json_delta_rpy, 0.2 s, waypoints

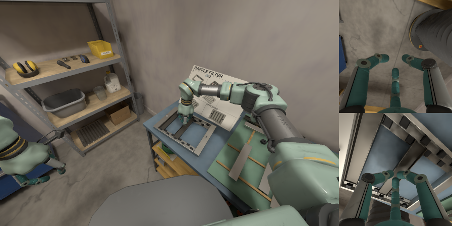R 564 -195 903, -2 -1 -100, -72 -69 2, 8, tips 0 -13 145, 8 7 145, -10 6 145. L 332 362 1004, 0 0 -100, -17 -99 0, 34, tips 0 25 147, 22 -12 146, -21 -12 147. Base. Camera 108 -14 1430, 72 -13 -68, -18 -98 0

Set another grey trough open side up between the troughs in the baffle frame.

{"right": {"position": {"x": -15.2, "y": -16.2, "z": 34.9}, "rotation": {"roll": -0.1, "pitch": 0.1, "yaw": -3.5}, "grip": 0.09, "thumb": {"thumb_x": 0.0, "thumb_y": -1.7, "thumb_z": 0.8}, "index": {"index_x": 3.4, "index_y": 0.9, "index_z": 0.8}, "middle": {"middle_x": -3.0, "middle_y": 2.0, "middle_z": 2.0}}, "left": {"position": {"x": -0.2, "y": 0.1, "z": 0.0}, "thumb": {"thumb_x": 0.0, "thumb_y": 0.1, "thumb_z": 0.0}, "index": {"index_x": -0.2, "index_y": 0.1, "index_z": 0.5}, "middle": {"middle_x": -0.3, "middle_y": 0.0, "middle_z": 0.3}}, "base": {"forward": -0.3, "left": 0.0, "turn_left": 0.0}}
